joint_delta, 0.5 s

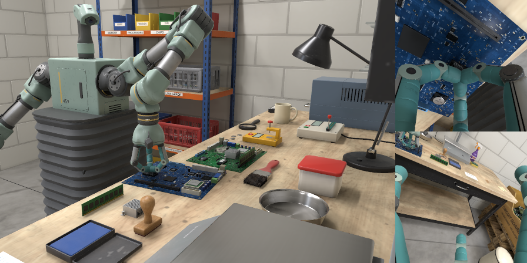R joints 32 25 7 123 -107 98 -142, 428 -123 201, 20 98 -7, 98 -20 -1, 142, tips 0 -82 147, 71 41 147, -71 41 147. L joints 5 126 -40 129 -89 52 -17, 247 489 12, 0 1 -100, 93 -36 0, 0, tips 0 5 129, 7 -4 129, -5 -4 130. Torso joints 314. Camera 974 1077 383, -83 -49 -25, -51 86 1

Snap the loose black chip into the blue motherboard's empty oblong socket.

R499500501503500500502500 L537542504501561534439505t500485489i479512482m520513481
